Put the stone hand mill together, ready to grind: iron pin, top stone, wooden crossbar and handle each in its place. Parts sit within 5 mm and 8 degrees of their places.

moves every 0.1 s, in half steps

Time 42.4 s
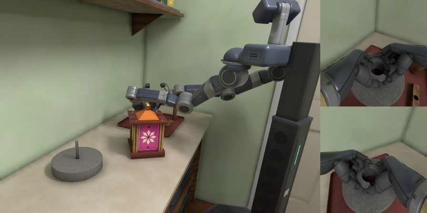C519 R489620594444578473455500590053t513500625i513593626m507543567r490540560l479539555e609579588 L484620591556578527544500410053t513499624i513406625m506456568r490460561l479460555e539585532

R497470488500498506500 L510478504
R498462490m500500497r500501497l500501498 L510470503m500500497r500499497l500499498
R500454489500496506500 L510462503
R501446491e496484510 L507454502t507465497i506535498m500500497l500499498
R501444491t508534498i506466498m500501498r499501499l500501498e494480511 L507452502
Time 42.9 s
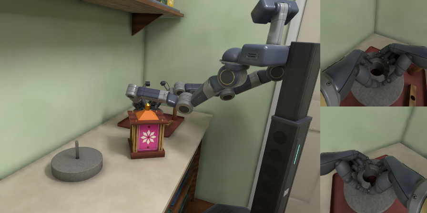C519 R489616594444578473456500590053t511500625i511593625m507543564r490541557l479540553e610579590 L485616591557578527544500410053t510499624i512406625m506456564r490459557l478459552e540586533

R503440492 L504446500t508465497m500499498r500499499l500499498
R502446493 L503454501
Rm500501500r500501499l500501499 L503466503
R499470492 Lr499499499
hold
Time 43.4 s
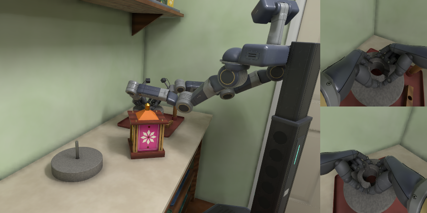C519 R490612594444578473455499590054t512500625i512593625m507545563r490542556l478542551e610578591 L485612591557578527544500410053t511499624i512406625m506455563r490458556l478458551e540585534

hold
R502448493 L506456504
R504426499 L509434507503500503500
R508404510500494506500t504533498i505466498r500501500 L514412518503498503500t505465497r500499500
R515398522500492506500 L520404529503496501500
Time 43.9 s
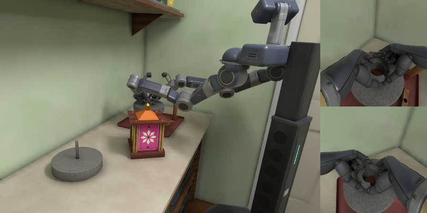C519 R491602596444578472454500589054t511500625i512593625m507545563r490543556l478542550e610577593 L486602594556578528545500411054t511499624i512406625m506455563r490457556l478458551e540583536

R522394539500492506500 L527402545505496502500
R529402551500490504500 L533410556505496502500
R532406558500490506500e515470544 L535414561503494501500
R532410560502490506500e517468543 L538416563503494501500
R534412560502490506500e513468538 L538416564505494502500
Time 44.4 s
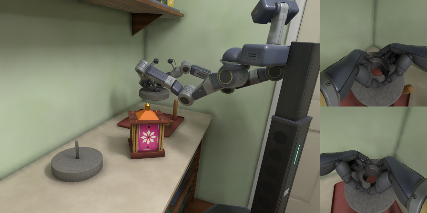C519 R498584612446578468449499586054t510500624i512593625m507545563r490543556l478542550e615571604 L494584610554578532551500414053t510499624i512406625m506455563r490457556l478458551e544577544

R534414560501490504500e513468532 L540418562504494500500
R534414560501490504500e514466529 L540420564504494500500
R537418561500492506500e513464532 L540424564
R533428556500492506500e515468526 L539434560503498501500
R529438547e508470520 L533442551503498501500
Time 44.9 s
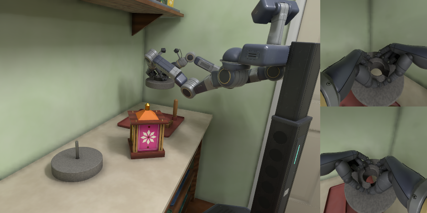C519 R506570630447577465444499583054t510500624i512593625m507545563r490543556l478542550e620565612 L502570627552578534555500417053t510499624i512406625m506455563r490457556l478458551e548569552

R521448532501496504500e503472514 L525452537
R516456518e503480507 L520460522505500502500
Re497486503 L512470508
R504470494 Lt507466498
hold
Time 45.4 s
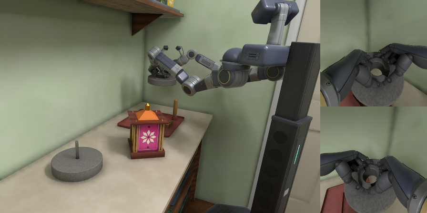C519 R509567635447578465444499583054t509500624i512593625m507545563r490543556l478542550e621562614 L505567632551578535556501417053t511499624i512406625m506455563r490457556l478458551e549566554

hold
L507478497
B498505503
B493515508
B488526514
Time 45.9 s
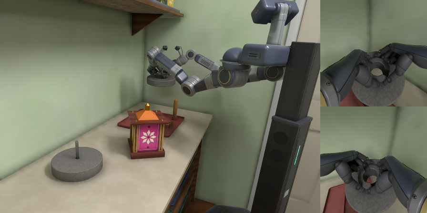C519 R506567631448577464443499582054t509500624i512593625m507545563r490543556l478542550e619562612 L502567627551579536557500418053t511499624i512406625m506455563r490457556l478458551e548566551

B484536520
B480544524
Rt510534499 B477550528
B475554530
Rt507533499 B474556531
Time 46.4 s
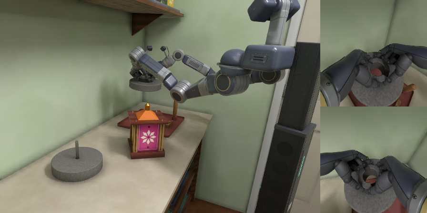C519 R480567587452578459434499575054t509500624i512593625m507545563r490543556l478542550e597562584 L476567584547578541566501425053t511499624i512406625m506455563r490457556l478458551e532566517

B473557531
B473556531
B475553530
B478547527
B481541523
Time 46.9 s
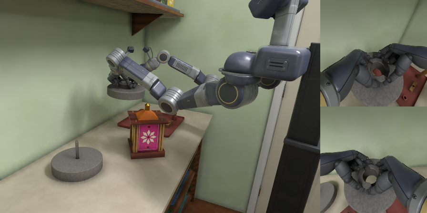C519 R458566539457578454426499568054t508500624i512593625m507545563r490543556l478542550e575562549 L455566535542578547574501433053t511499624i512407625m506455563r490457556l478458551e518566474

Lt508465497 B485533518
B489524513
B494513507
R509476501 B498505503
B499508504
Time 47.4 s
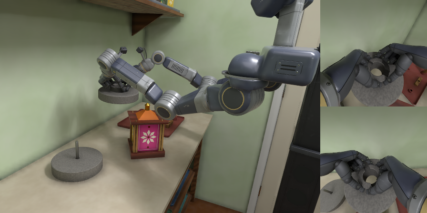C519 R453566524458578453424499565054t508500624i512593625m507545563r490543556l478542550e567562535 L450566520540578548576501435053t511499624i512406625m506455563r490457556l478458551e514566458

B497518509
B495530515
Lt505466497 B494541522
Rt510534499 B492549526
B491555529
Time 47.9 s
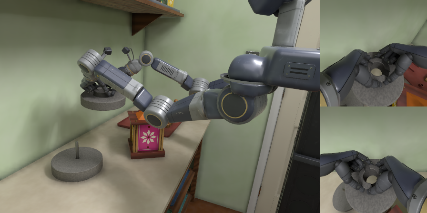C519 R440566498461577450420499560054t507500624i512593625m507545563r490543556l478542550e553562516 L437566494536578551580501440053t511499624i512406625m506455563r490457556l478458551e505566435

B490559530
B490561531
B489560531
B490558531
Lt508465498 B490555529
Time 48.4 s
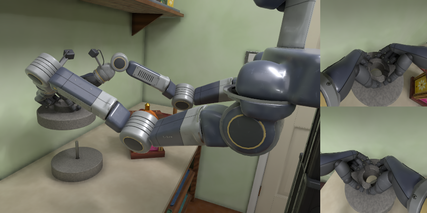C519 R420566446468577446413499550054t508500624i512593625m507545563r490543556l478542550e530562477 L417566442530578555587501450053t509499624i512406625m506455563r490457556l478458551e492566392

B492550526
B493542522
B495532517
B496522512
Lt509464497 B498512506
